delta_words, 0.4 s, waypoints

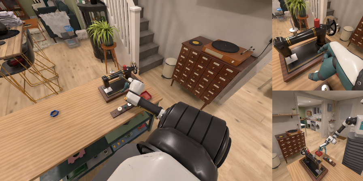R -89 576 533, -57 80 16, 27 0 96, 50, tips 15 2 125, 15 92 126, 7 43 74, -10 40 66, -21 39 59. Base. Head -49 49. Camera 731, 0 76 66, 100 0 0

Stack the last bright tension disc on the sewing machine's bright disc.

R right 45 down 85 near 71 tipaway 2 tipleft 8 open 1t500500500i500500500m500500501r500499500l500500500 B500500500
